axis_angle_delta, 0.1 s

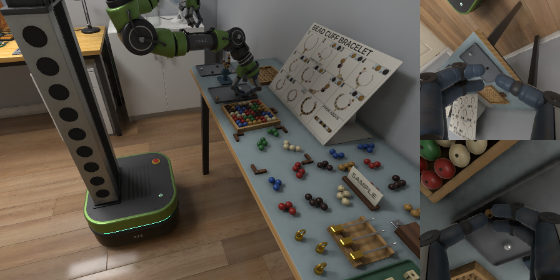R 568 -153 807, -2 1 -100, -91 42 2, 4, tips 0 -11 129, 12 10 131, -12 9 130. L 474 343 961, 0 -50 -87, 71 61 -35, 13, tips 0 15 130, 12 -15 131, -12 -14 131. Base. Camera 190 -990 1308, 20 75 -63, 97 -26 0

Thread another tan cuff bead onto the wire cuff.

right position: 0.0 0.0 0.7; gripper: 0.2; thumb: 0.0 0.1 -0.1; index: 0.0 -0.2 -0.1; middle: 0.0 0.0 0.0
left position: 0.0 0.0 0.0; gripper: 1.2; thumb: 0.0 0.0 0.0; index: 0.0 0.0 0.0; middle: 0.0 0.0 0.0
base: 0.0 0.0 0.0
